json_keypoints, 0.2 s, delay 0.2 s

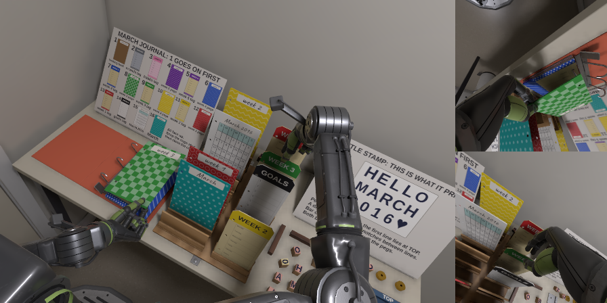R 592 -331 267, -12 9 -99, 99 -1 -12, 16, tips 15 32 124, 24 62 125, 6 62 125, -10 40 66, -21 39 59. L 375 -44 66, 100 -6 -2, 3 22 97, 0, tips 16 -39 124, 25 -49 125, 6 -51 125, -10 -43 56, -22 -42 51. Base. Camera 62 -296 824, 62 13 -77, 42 -89 19
{"right": {"points": [606.7, -342.3, 385.8, 574.3, -331.1, 269.5, 609.5, -331.4, 265.0], "thumb": [15.1, 31.8, 124.0], "index": [23.8, 62.2, 125.0], "middle": [6.1, 62.4, 125.1], "ring": [-9.8, 40.3, 65.9], "little": [-21.0, 39.5, 59.3]}, "left": {"points": [255.4, -35.8, 68.5, 375.5, -41.4, 75.8, 374.8, -45.8, 56.3], "thumb": [15.7, -39.0, 123.7], "index": [24.6, -48.8, 125.3], "middle": [5.8, -50.5, 124.7], "ring": [-9.9, -43.3, 55.8], "little": [-21.7, -41.6, 51.2]}, "base": [0.0, 0.0, 0.000]}

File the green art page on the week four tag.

{"right": {"points": [602.4, -341.1, 366.5, 570.0, -330.0, 250.1, 605.2, -330.2, 245.7], "thumb": [14.7, 31.0, 123.9], "middle": [5.9, 62.6, 125.1], "ring": [-9.8, 40.3, 65.5], "little": [-20.8, 39.4, 59.3]}, "left": {"points": [255.3, -27.6, 57.5, 375.1, -36.6, 65.1, 374.3, -41.7, 45.8], "thumb": [19.1, -73.2, 105.6], "index": [17.4, -30.8, 116.6], "middle": [4.8, -35.9, 116.0], "ring": [-10.1, -43.6, 55.6], "little": [-21.0, -40.8, 52.0]}, "base": [0.1, 0.0, 0.000]}
